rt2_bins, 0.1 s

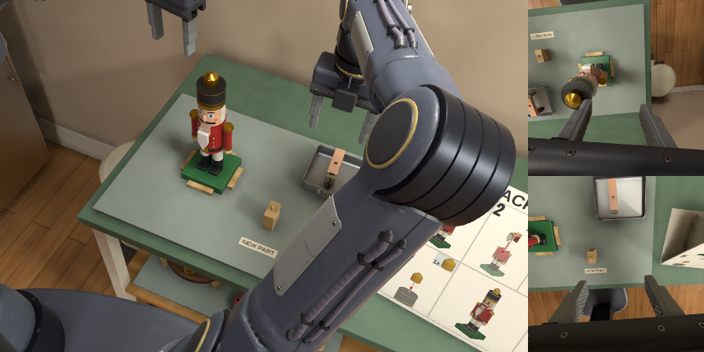R 474 -267 314, 0 0 -100, -14 -99 0, 72. L 570 43 344, 0 0 -100, 36 93 0, 60. Base. Camera -113 -226 898, 61 7 -79, 21 -97 8

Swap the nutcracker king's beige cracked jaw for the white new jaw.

0 128 128 128 128 128 128 88 130 140 129 128 128 140 116 128 128 128
